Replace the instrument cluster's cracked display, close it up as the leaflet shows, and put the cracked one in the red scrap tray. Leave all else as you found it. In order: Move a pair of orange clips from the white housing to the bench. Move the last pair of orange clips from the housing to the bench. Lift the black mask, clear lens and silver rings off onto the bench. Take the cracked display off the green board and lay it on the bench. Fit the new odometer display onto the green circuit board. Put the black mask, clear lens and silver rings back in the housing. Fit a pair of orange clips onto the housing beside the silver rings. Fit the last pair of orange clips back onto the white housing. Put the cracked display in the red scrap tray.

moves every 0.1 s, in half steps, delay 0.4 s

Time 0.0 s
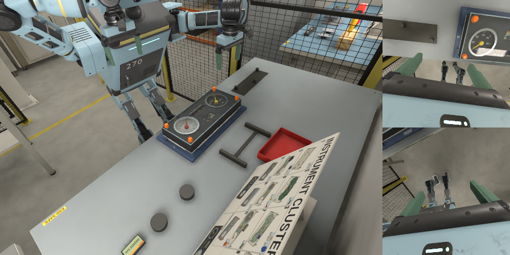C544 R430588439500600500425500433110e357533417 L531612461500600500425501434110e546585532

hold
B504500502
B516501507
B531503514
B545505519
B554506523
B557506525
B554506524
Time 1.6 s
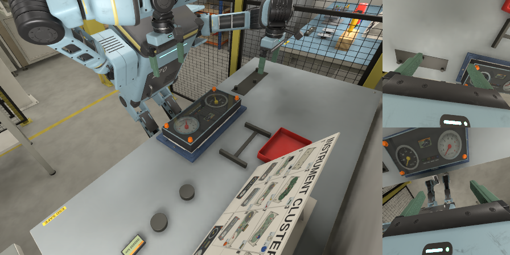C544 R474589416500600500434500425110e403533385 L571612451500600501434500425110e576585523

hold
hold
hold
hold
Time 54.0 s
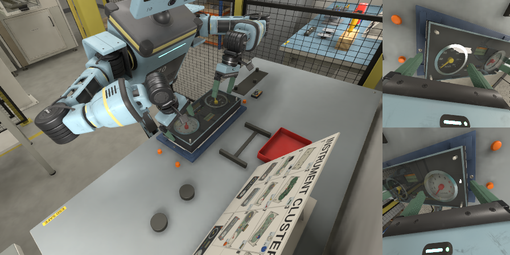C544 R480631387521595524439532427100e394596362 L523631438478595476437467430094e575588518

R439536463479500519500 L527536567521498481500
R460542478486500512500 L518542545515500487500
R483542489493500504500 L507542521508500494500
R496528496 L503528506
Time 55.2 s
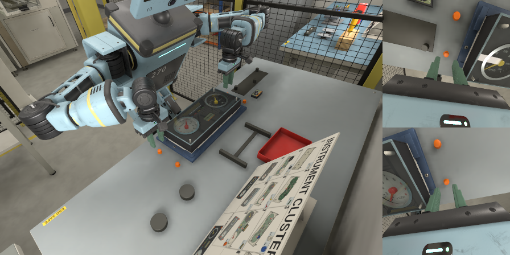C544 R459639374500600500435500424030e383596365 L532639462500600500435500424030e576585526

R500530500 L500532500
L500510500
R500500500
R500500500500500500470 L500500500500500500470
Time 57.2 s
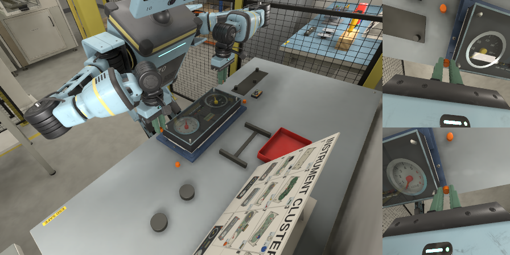C544 R464631386500600499435499424015e393593362 L521631455500600500435500424015e572580513

hold
hold
R500512500 L501510501
R500522500 L501520501e500504500
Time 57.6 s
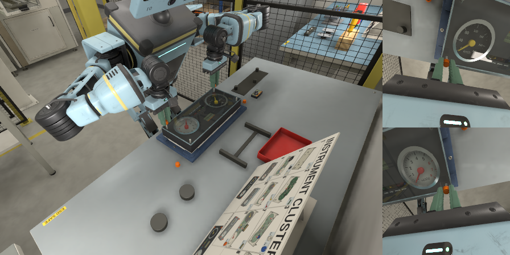C544 R466631392500600500435500424015e398594361 L515631451500600500435500424015e570579506

R500522500e494504500 L500522500
R500518500 L501516499
R500514500 L500514500
R500514500 L500516500
R501514499
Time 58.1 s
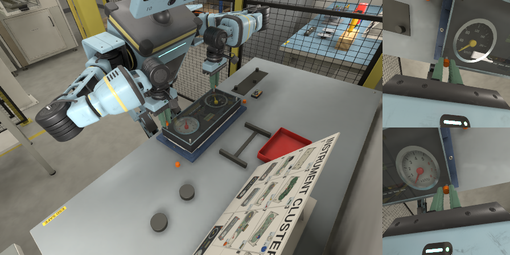C544 R466634393500600500435500424015e398595361 L515634451500600500435500424015e570580507

R501512499
R501504499 L501502501
R501498499 L501494501
R501496499 L501492501
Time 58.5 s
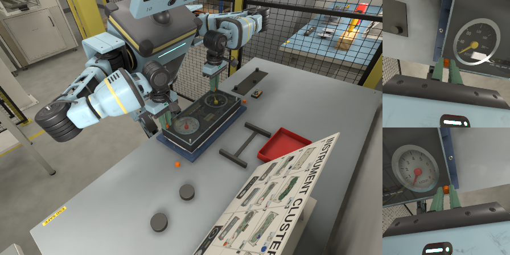C544 R466635393500600499435500424015e397595361 L515636451500600499435499424015e570581506

R500496500
hold
hold
R500504500 L499498501
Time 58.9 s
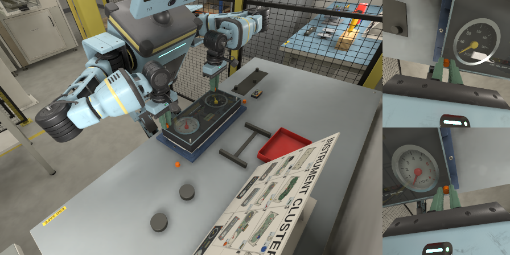C544 R466635392500600500435500424015e398595361 L515635451500600500435500424015e570581507

R500508500 L499500501
R500512500 L500500500
R500516500
hold
R500514500
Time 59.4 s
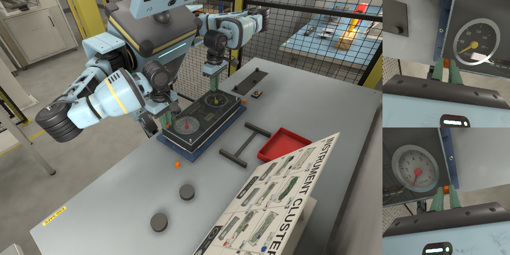C544 R466635393500600500435500424015e398595361 L515636451500600500435500424015e570581506

R500506500
R499496499
R500494500
R500494500
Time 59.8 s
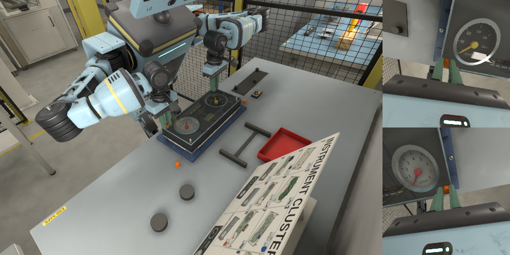C544 R466635393500600500435500424015e398595361 L515636451500600500435500424015e570581506

hold
hold
R500496500500500500515 L500500500500500500515
hold
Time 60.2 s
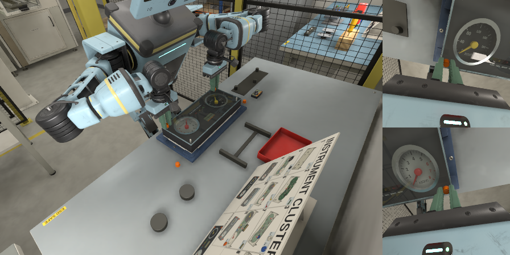C544 R466635393500600500435500424015e398595361 L515635451500600500435500424015e570581506

hold
hold
R501488496 L503486500
R504466487 L508462500
R511462466 L534458497
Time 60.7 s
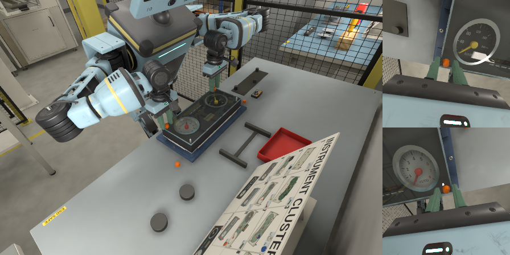C544 R466634393500600500435500424030e398595361 L515635451500600500435500424030e570581506

R520482433 L571478490
R529500409e497498500 L596498484
R531508402500500500500 L604506484
R529514403 L602512484
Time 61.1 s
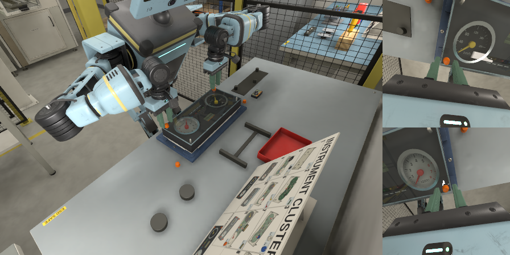C544 R468629387500600500435500424030e398593361 L520629450500600500435500424030e570579508

R528524408 L597524486e509516525
R523536427 L576536490e506516517
R512548459 L542546494e504520510
R504540484499500499500 L514540497
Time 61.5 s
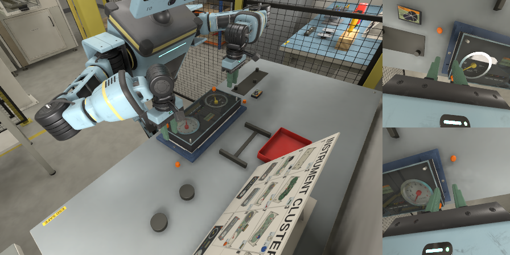C544 R474630369500600501435500424030e399594361 L540630447499600500435500424030e574582517

R500520497 L503520500
hold
R500500500
hold
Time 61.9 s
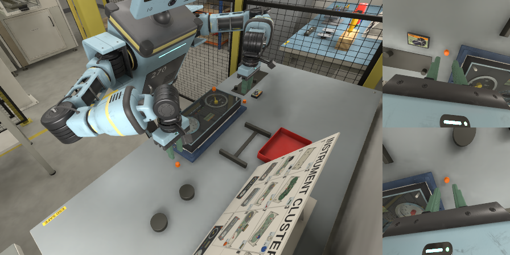C544 R477639358500600500435500424030e401597360 L551639445500600500435500424030e575586519

R501514499 L500514497
R501538499 L500538497
R501554499 L500554497
R500556500 L500556497
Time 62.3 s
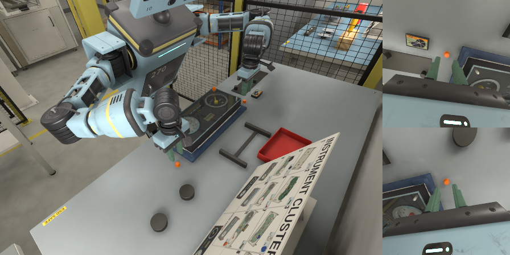C544 R477639359500600500435500424030e400597361 L551639446500600500435500424030e575586519

R500540500 L499542499
R499518501
L500502500
R500500500
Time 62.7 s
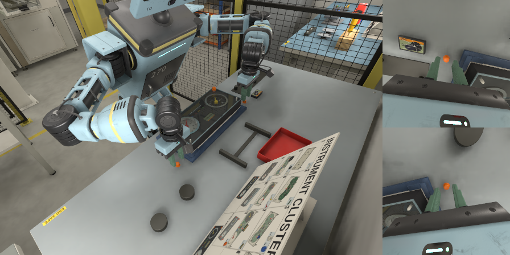C544 R477649358500600500435500424030e400601361 L551649445500600500435500424030e575591519

R501500499500500500470 L500500500500500500470
hold
hold
hold
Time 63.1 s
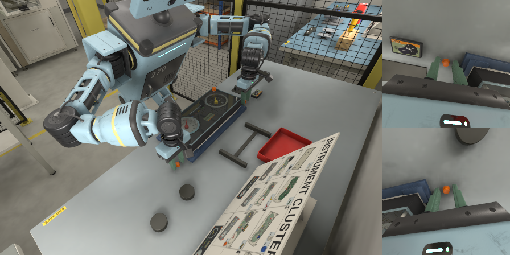C544 R477651358500600500435500424030e399601361 L550651445500600500435500424030e575593519

R500496500 L500496500
R500478500 L500478500
R500456500 L500456500
R499434501 L500434500e499460501
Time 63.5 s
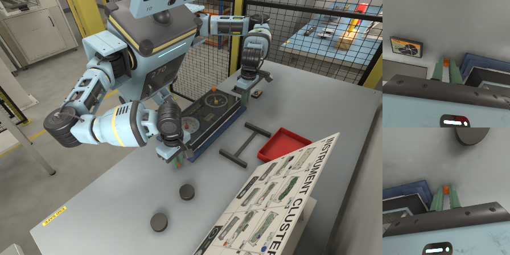C544 R477651358500600500435500424015e400601361 L550651445500600500435500424015e575593519

R501422504 L497422497
R514428517 L483428483
R529448533e538478495 L470448468
R540472547e548484496 L461472454
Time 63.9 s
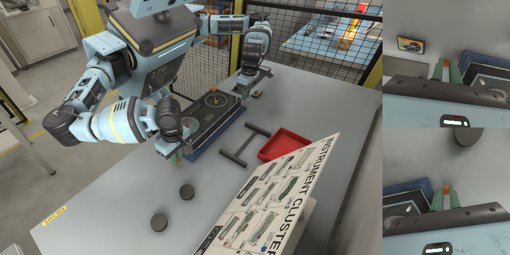C544 R477643358500600500435500424015e400599361 L551643445500600500435500424015e575588519

R545492552 L455492448
R540502547 L460500453
R529504536 L468502464
R516500521 L483500481
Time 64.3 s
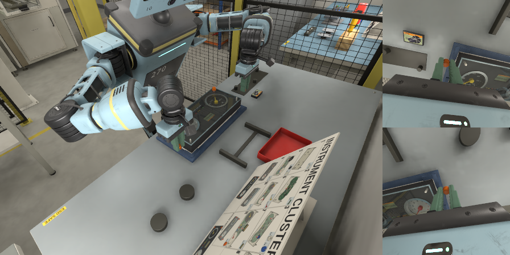C544 R484631366500600500435500424015e407594360 L544631437500600500435500424015e572582511

hold
hold
hold
R501510499 L500510500
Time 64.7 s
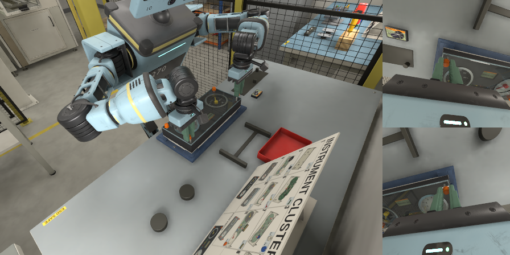C544 R489631373500600500435500424015e415594360 L538631431500600500435500424015e568582502

R501520499 L500520500
R503522500 L501522501
R501518499 L501518501
R500516500 L500516500
R499516499 L501514499
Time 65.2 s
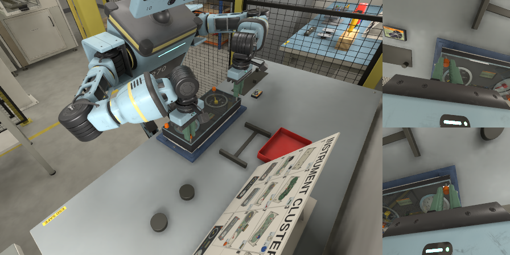C544 R489632373500600500435500424015e415595360 L538633431500600500435500424015e568583502

L501514499
R500512497 L501512499
R500504497 L501504499
R499496499 L500494500
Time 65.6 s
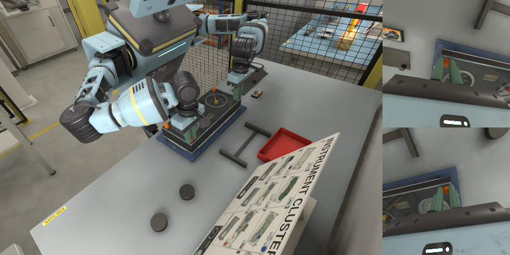C544 R489635373501600500435500424015e414596360 L538636431500600500435500424015e569584503

R499494499 L500492500
hold
hold
R501496499
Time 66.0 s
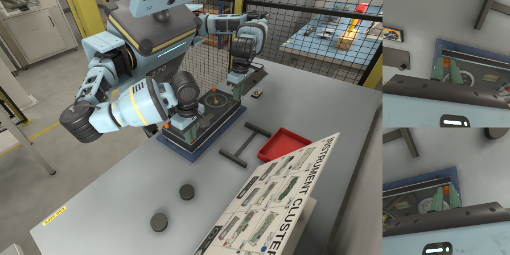C544 R489635373500600500435500424015e415596360 L538636431500600500435500424015e569584502

R501496499500500500515 L501496501500500500515
Le500488503
L500500500
hold
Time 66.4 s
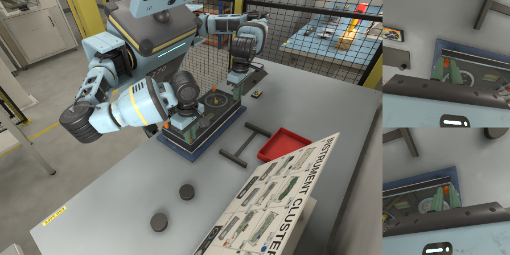C544 R489635373500600500435500424015e415596360 L538635431500600500435500424015e569584503

R499496499500500500540 L500496500500500500540
R493472499 L506474506500500500540
R483446497e484460499 L517456517500500500532
R450444491e450454499 L542464540
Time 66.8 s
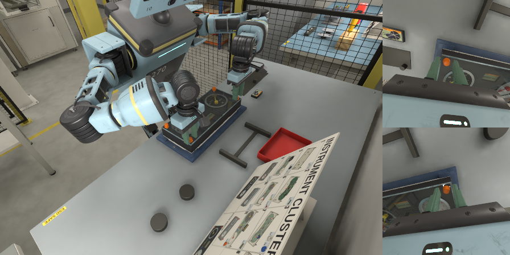C544 R489634373500600500435500424030e415596360 L538634431500600500435500424030e569582503

R419456483e419470503 L566486564
R418470482 L578498575
R436476486 L579500574
R466488492 L579506574e519508587
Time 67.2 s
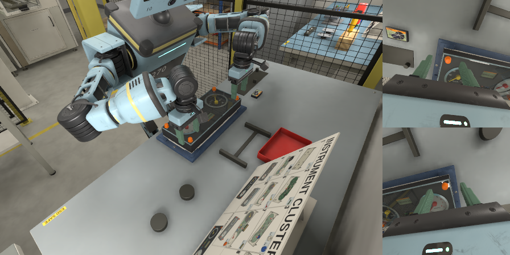C544 R486627372501600500435500424070e410590360 L541628434500600500435500424076e570580508

L575510569e513506582
R499502499 L555528550
L529544528
L510532510
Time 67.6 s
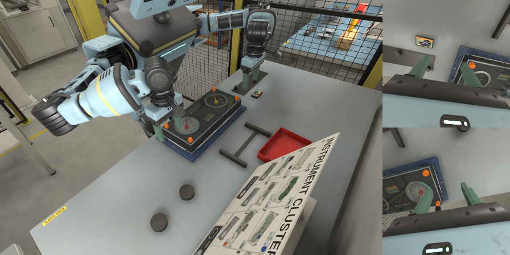C544 R471621369501600500435501424070e397588361 L558628449500600499435500424076e576582527

hold
hold
hold
L501520499
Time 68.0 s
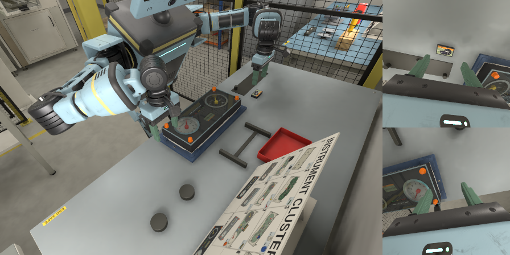C544 R470621368500600500435500424070e396588361 L567634459500600500435500424076e577585536

L501540499
L501560499
L501568499
L501562499e500522497
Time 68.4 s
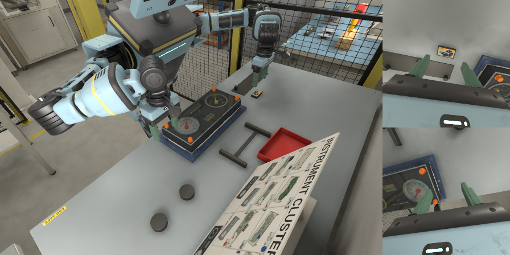C544 R470621368500600500435500424070e397588361 L568637458500600500435500424076e577586535

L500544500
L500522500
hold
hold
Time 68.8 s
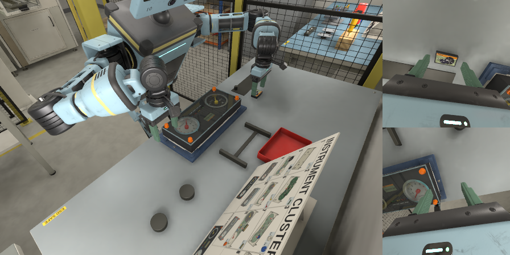C544 R470621368500600500435500424070e397588361 L568649458500600500434500424076e577592535

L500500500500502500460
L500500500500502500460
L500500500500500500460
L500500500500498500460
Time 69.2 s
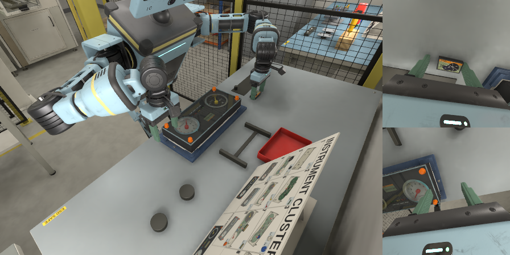C544 R470621368500600500435500424070e396588361 L568652458500600500434500425076e577593535

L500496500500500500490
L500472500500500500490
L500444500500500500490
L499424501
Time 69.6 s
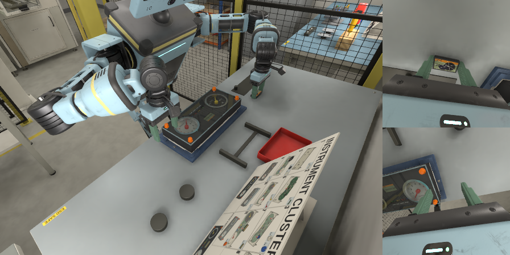C544 R470621368500600500435500424070e396588361 L568652458500600500434500425057e577593535

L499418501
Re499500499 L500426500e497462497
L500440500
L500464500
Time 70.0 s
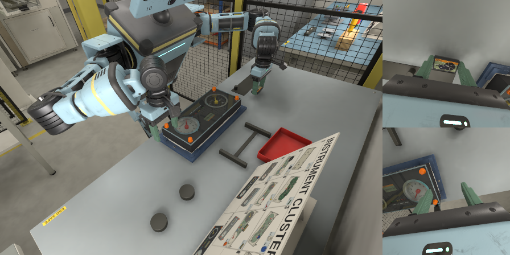C544 R470621368500600500435500424070e396588361 L568639458500600500434500425057e577589535

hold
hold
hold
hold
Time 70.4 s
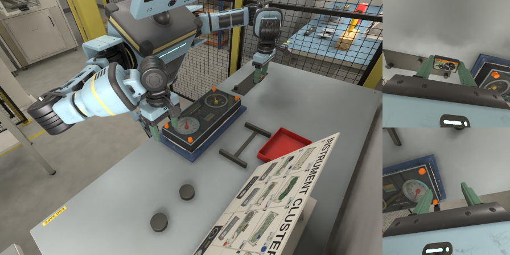C544 R470621368500600500435500424070e396588361 L568629458500600500434500425057e577583535

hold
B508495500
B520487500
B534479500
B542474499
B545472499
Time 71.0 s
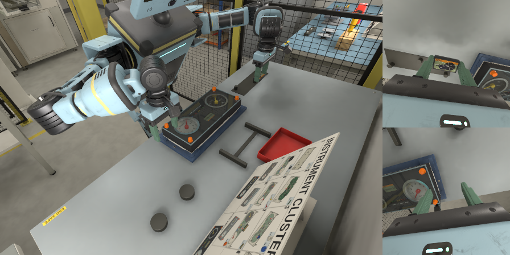C544 R470620368500600500435500424070e397588360 L568629458500600500434500425057e577583534

B540475500
B531481500
B517490500
hold
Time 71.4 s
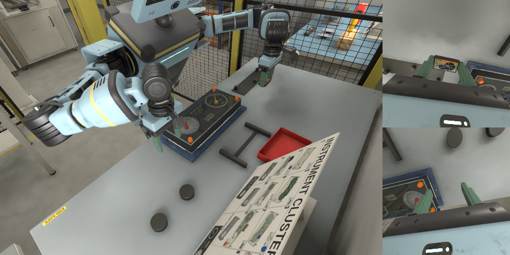C544 R475621351500600500434500425070e402588342 L573629441500600500434500425057e583583515

hold
hold
hold
hold
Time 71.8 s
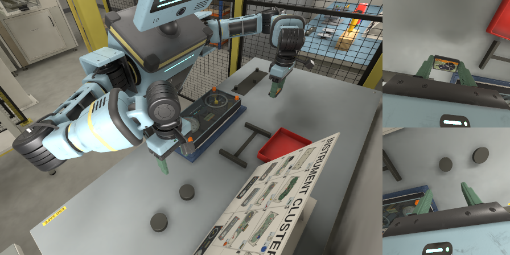C544 R480621337500600501434501424070e406588331 L577629427500600501434500425057e586583505

hold
hold
L497500472
L495500439
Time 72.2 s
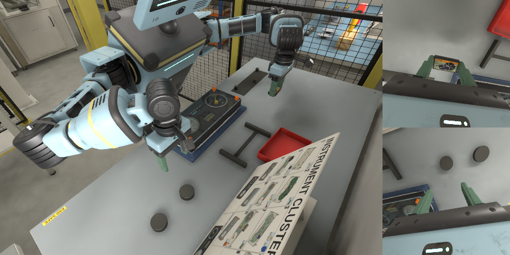C544 R479621339500600500434500424070e405588332 L577629429500600500434500425057e586583506

L491500414
L490500401
L488500397
L488498394e464492396
